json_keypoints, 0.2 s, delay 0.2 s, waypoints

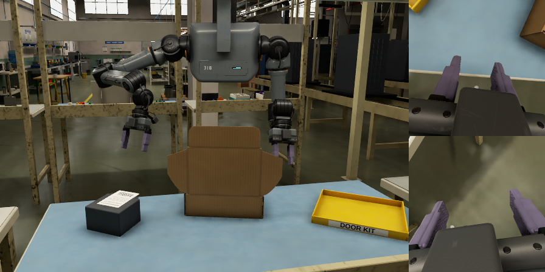R 376 -353 131, 32 -13 -94, -39 -92 0, 94. L 455 243 110, 43 1 -90, 22 -97 9, 47. Base. Camera 1764 65 513, -97 -9 -23, -9 100 0
{"right": {"points": [337.8, -336.8, 243.8, 398.0, -300.3, 131.1, 353.8, -405.4, 131.2]}, "left": {"points": [403.8, 241.1, 218.9, 462.4, 210.2, 113.4, 447.4, 275.4, 107.3]}, "base": [0.0, 0.0, 0.000]}

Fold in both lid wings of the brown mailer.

{"right": {"points": [368.7, -324.5, 251.8, 417.1, -299.2, 138.3, 400.6, -373.4, 140.2]}, "left": {"points": [430.6, 248.6, 229.6, 481.8, 204.8, 122.8, 477.4, 283.0, 117.5]}, "base": [-0.1, 0.0, 0.001]}
